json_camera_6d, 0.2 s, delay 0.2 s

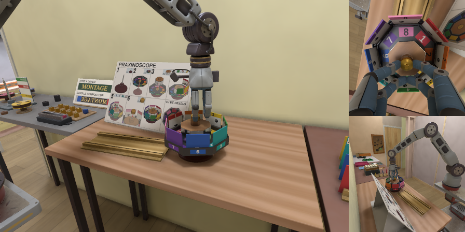R 84 -5 654, 5 93 37, 4 -37 93, 21, tips 19 -18 146, 18 18 147, -18 6 142, -18 -6 142. Base. Camera 380, -5 -93 -37
{"arm": {"position": [0.084, -0.005, 0.654], "rotation": [-0.998, 0.037, 0.053, 0.035, -0.371, 0.928], "gripper": 0.021, "thumb": [0.019, -0.018, 0.146], "index": [0.018, 0.018, 0.147], "middle": [-0.018, 0.006, 0.142], "ring": [-0.018, -0.006, 0.142]}, "base": [0.000, 0.000, 0.000]}

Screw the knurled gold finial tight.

{"arm": {"position": [0.075, 0.001, 0.640], "rotation": [-0.536, -0.282, 0.796, 0.843, -0.243, 0.481], "gripper": 0.006, "thumb": [0.019, -0.005, 0.141], "index": [0.018, -0.001, 0.139], "middle": [-0.018, 0.001, 0.139], "ring": [-0.018, 0.000, 0.139]}, "base": [0.000, 0.000, 0.000]}
